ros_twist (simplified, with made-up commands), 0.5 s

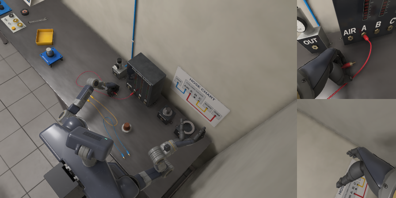R 509 -219 538, 89 41 17, 42 -91 0, 96, tips 15 -12 123, 21 106 124, 4 106 125, -13 107 122, -28 104 102. L 517 407 -4, 4 -44 -90, -99 -12 1, 14, tips 17 -27 106, 18 -67 107, 6 -43 74, -10 -40 66, -21 -39 59. Base. Camera -33 -298 1607, 39 27 -88, 71 -69 10

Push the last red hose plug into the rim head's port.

right_twist: {linear: {x: 0.000, y: 0.000, z: 0.000}, angular: {x: 0.00, y: 0.00, z: 0.00}}
right_gripper: {position: 0.096}
right_thumb: {thumb_x: 0.000, thumb_y: 0.000, thumb_z: 0.000}
right_index: {index_x: 0.000, index_y: 0.000, index_z: 0.000}
right_middle: {middle_x: 0.000, middle_y: 0.000, middle_z: 0.000}
right_ring: {ring_x: 0.000, ring_y: 0.000, ring_z: 0.000}
right_little: {little_x: 0.000, little_y: 0.000, little_z: 0.000}
left_twist: {linear: {x: 0.001, y: 0.000, z: 0.002}, angular: {x: 0.00, y: 0.00, z: 0.00}}
left_gripper: {position: 0.006}
left_thumb: {thumb_x: 0.000, thumb_y: -0.010, thumb_z: -0.001}
left_index: {index_x: 0.003, index_y: 0.014, index_z: 0.001}
left_middle: {middle_x: 0.000, middle_y: 0.000, middle_z: 0.000}
left_ring: {ring_x: 0.000, ring_y: 0.000, ring_z: 0.000}
left_little: {little_x: 0.000, little_y: 0.000, little_z: 0.000}
cmd_vel: {linear: {x: 0.000, y: 0.000}, angular: {z: 0.000}}
